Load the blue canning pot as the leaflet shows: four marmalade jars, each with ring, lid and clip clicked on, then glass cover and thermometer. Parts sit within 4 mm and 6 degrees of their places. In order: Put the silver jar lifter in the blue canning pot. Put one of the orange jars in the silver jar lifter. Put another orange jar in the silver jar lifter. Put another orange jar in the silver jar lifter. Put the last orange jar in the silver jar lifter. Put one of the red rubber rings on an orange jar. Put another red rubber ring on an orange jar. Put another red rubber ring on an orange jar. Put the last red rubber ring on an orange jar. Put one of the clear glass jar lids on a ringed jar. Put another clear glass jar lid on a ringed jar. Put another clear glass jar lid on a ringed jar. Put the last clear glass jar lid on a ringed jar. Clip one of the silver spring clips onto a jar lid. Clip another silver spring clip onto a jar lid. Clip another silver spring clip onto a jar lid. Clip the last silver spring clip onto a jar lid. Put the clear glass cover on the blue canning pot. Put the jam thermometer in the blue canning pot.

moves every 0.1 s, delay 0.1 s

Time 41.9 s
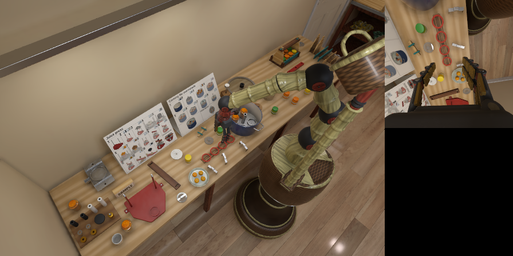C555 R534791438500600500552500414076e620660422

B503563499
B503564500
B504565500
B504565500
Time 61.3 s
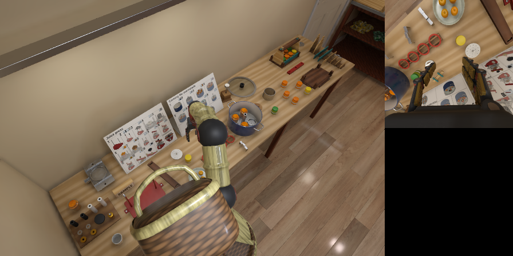C555 R498806446501600501402501483076e513672363

R437499466499494501500
R437499465499494501500
R436499466500495502500
R436499466500495502500
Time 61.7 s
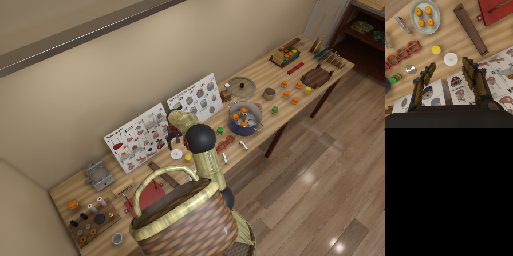C555 R467806430501600501404501474076e503670356

R437499465499495501500
R437499465499495501500
R437500466499494501500
R437500466499494501500
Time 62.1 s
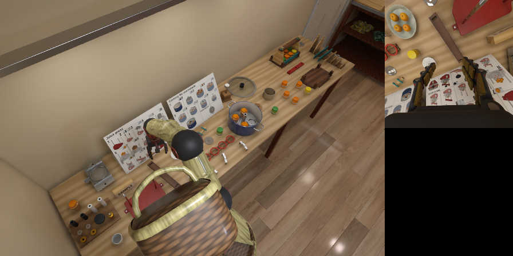C555 R443807417501600501406501467076e491672351

R437499467500495502500
R437499466500495502500
R437498466499494501500
R438499467499494501500
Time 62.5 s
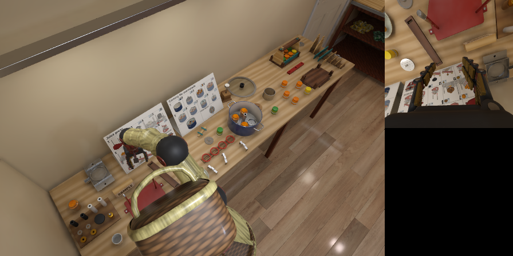C555 R416807403501600501408501460076e478675347

R438500467499495502500
R437499467499495502500
R437499466500495501500
R437499466500495501500
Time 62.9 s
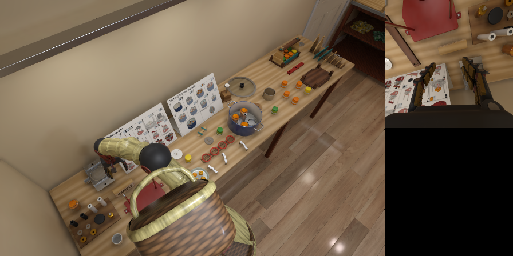C555 R388807389501600500412501453076e463682343

R438499466499494502500
R438499467499494502500
R439499467500495501500
R438499467500495501500
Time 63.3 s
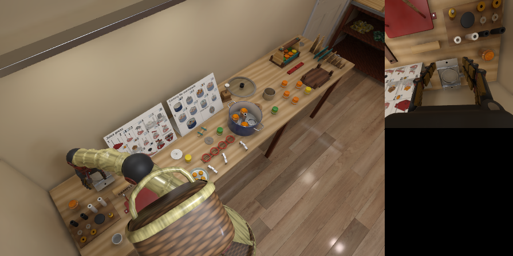C555 R361807374501600500416501446076e447693338

R438501467500495502500
R442508468499495502500
R448518471499494501500
R464534480500495501500
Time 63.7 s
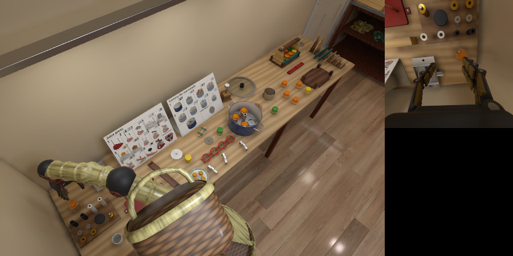C555 R335810360501600500420501439076e430713333

R481546489
R494540496
R500525499
R501510500
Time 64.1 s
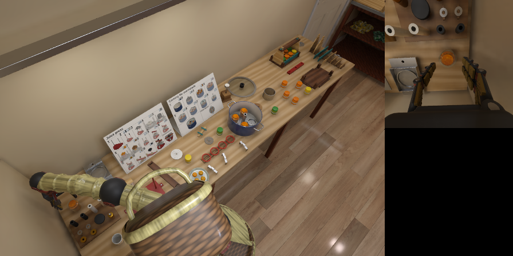C555 R326827356501600500422501437076e425726332

hold
hold
hold
hold
